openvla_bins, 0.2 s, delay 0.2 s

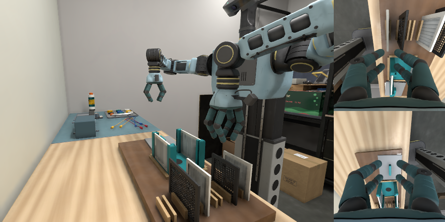R -63 -64 891, 1 99 16, 94 -6 33, 30, tips 19 -23 131, 19 23 131, -19 23 131, -19 -23 131. L 165 69 493, -1 98 18, -91 6 -41, 19, tips 19 18 131, 19 -18 131, -19 -18 131, -19 18 131. Base. Camera 1174, 0 -99 -17

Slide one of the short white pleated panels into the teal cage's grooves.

128 128 128 128 128 128 70 128 128 128 128 128 128 128 128 128 128 128 128 130 131 125 128 128 128 45 128 128 128 128 128 128 128 128 128 128 128 128 128 128 128
